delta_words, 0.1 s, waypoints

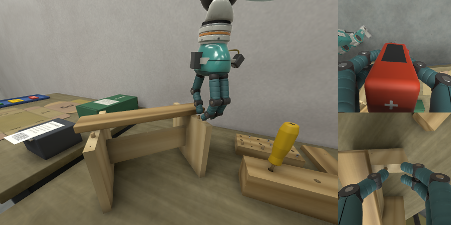R 89 110 281, 0 100 3, 36 3 -93, 19, tips 0 -19 146, 12 18 147, -12 17 147. L -527 -66 -33, -1 100 -2, -84 1 54, 35, tips 0 25 144, 12 -27 146, -12 -27 146. Base. Head 0 22. Camera 1069, 0 38 93, 100 0 0

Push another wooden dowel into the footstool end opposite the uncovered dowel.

R down 11 near 1 tipaway 0 open 2t500500500i500500500m500500500 L up 1 tipleft 1 close 15t500456473i500540480m500539482 E504500
